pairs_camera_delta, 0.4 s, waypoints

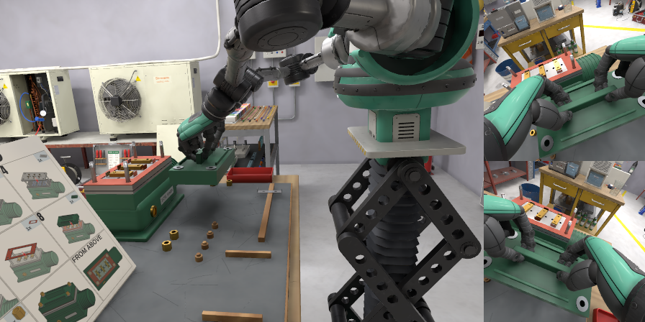R -90 -41 943, -3 100 -8, -99 -2 15, 7, tips 15 36 124, 24 59 125, 7 59 125, -10 42 56, -22 41 51. L -105 -16 858, 8 80 59, 99 2 -16, 7, tips 15 -35 124, 24 -57 126, 6 -57 125, -10 -43 56, -22 -42 51. Base. Camera 374, -6 -96 -27

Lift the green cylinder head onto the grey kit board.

R: position x=+8 y=+63 z=+18 rotation rx=+0.0 ry=-0.2 rz=+0.2 grip=-7 thumb thumb_x=+7 thumb_y=+43 thumb_z=-27 index index_x=-5 index_y=-25 index_z=-12 middle middle_x=-2 middle_y=-21 middle_z=-13 ring ring_x=+0 ring_y=+0 ring_z=+0 little little_x=+0 little_y=+0 little_z=+0 | L: position x=+7 y=+64 z=+16 rotation rx=+0.1 ry=+0.1 rz=+0.2 grip=-7 thumb thumb_x=+7 thumb_y=-44 thumb_z=-27 index index_x=-6 index_y=+24 index_z=-13 middle middle_x=-1 middle_y=+23 middle_z=-15 ring ring_x=+0 ring_y=+0 ring_z=+0 little little_x=+0 little_y=+0 little_z=+0 | base forward=+0 left=+0 turn_left=+0.0
